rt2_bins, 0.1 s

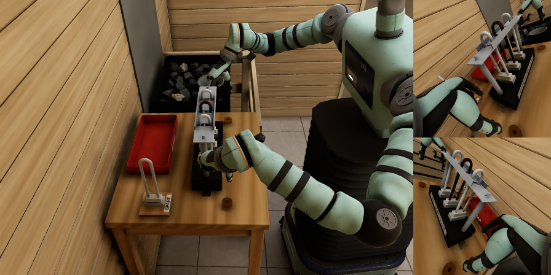R 513 -149 129, -5 21 -98, 95 32 2, 43, tips 12 1 105, 12 77 105, 6 36 62. L 566 209 129, -11 -19 -98, -81 58 -2, 43, tips 13 -1 105, 12 -77 106, 6 -37 62. Base. Camera 616 813 791, -4 -75 -66, -99 10 -5

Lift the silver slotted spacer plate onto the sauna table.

0 133 131 143 139 132 112 117 128 128 128 128 128 128 128 128 128 132 124 143 119 136 144 116 128 128 128 128 128 128 128 128 128 128 128 128
